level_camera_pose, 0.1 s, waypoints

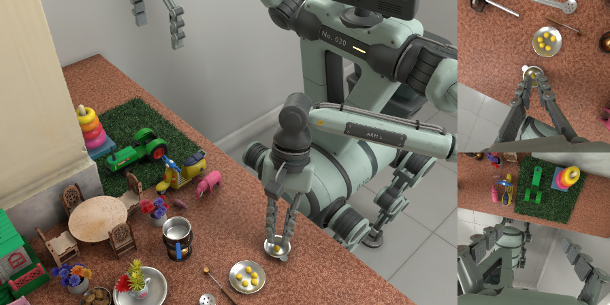R -140 412 775, 0 100 0, -66 0 75, 116. L 95 647 462, -5 96 -26, -98 0 20, 14. Camera 691, 0 69 72, 100 0 0
R465603444500600500434500575116 L524662365495596474402500520014

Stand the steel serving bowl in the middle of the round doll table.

L524661367491588454402500520014
